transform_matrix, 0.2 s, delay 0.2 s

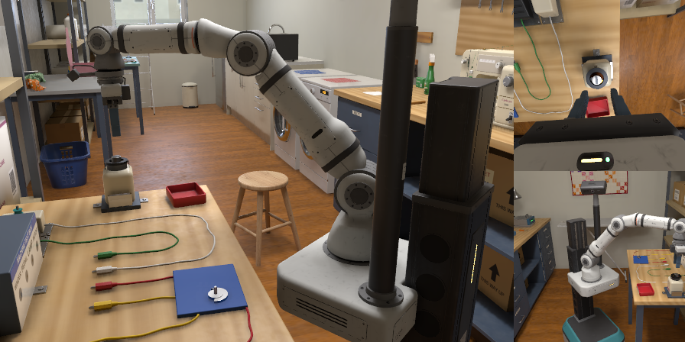R 628 271 204, -1 0 -100, 83 -55 -1, 41. Base. Camera -424 946 474, 62 -73 -31, -76 -64 -1
matrix: 0.551 0.834 -0.013 0.628 0.834 -0.551 -0.002 0.271 -0.009 -0.010 -1.000 0.204; gripper: 0.041
base: 0.000 0.000 0.000

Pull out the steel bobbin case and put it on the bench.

matrix: 0.550 0.835 -0.008 0.628 0.835 -0.550 0.001 0.272 -0.003 -0.007 -1.000 0.198
